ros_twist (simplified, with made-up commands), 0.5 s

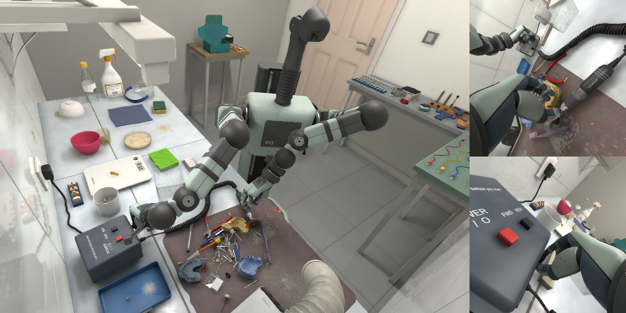R 462 -499 47, -5 -21 -98, -80 -57 17, 9, tips 12 25 104, 12 55 105, 6 38 53, -9 36 47. L 383 -129 66, 12 4 -99, -37 93 0, 24, tips 12 -21 105, 20 -58 105, 5 -58 105, -8 -34 55. Base. Camera 942 -294 728, -77 12 -62, 6 99 11

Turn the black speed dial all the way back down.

right_twist: {linear: {x: 0.002, y: 0.003, z: 0.000}, angular: {x: -0.16, y: 0.23, z: 0.00}}
right_gripper: {position: 0.000}
right_thumb: {thumb_x: 0.000, thumb_y: -0.002, thumb_z: 0.000}
right_index: {index_x: 0.000, index_y: 0.000, index_z: 0.000}
right_middle: {middle_x: 0.000, middle_y: 0.000, middle_z: 0.000}
right_ring: {ring_x: 0.000, ring_y: 0.000, ring_z: 0.000}
left_twist: {linear: {x: 0.000, y: 0.000, z: 0.000}, angular: {x: 0.00, y: 0.00, z: 0.00}}
left_gripper: {position: 0.024}
left_thumb: {thumb_x: 0.000, thumb_y: 0.000, thumb_z: 0.000}
left_index: {index_x: 0.000, index_y: 0.000, index_z: 0.000}
left_middle: {middle_x: 0.000, middle_y: 0.000, middle_z: 0.000}
left_ring: {ring_x: 0.000, ring_y: 0.000, ring_z: 0.000}
cmd_vel: {linear: {x: 0.000, y: 0.000}, angular: {z: 0.000}}
